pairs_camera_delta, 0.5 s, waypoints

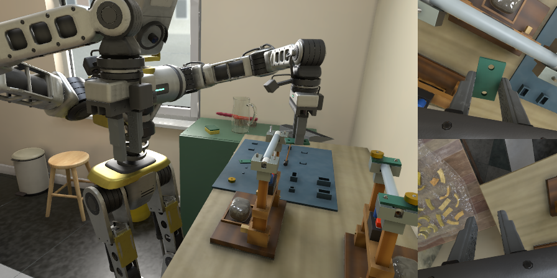R -136 18 499, -2 94 34, 44 -30 85, 29. L 228 -4 757, -2 94 35, 11 -34 93, 32. Base. Camera 532, 2 -94 -34

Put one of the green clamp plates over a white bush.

R: position x=+0 y=+0 z=+0 | L: position x=-79 y=-15 z=-83 rotation rx=-0.4 ry=+11.0 rz=+4.4 grip=-32
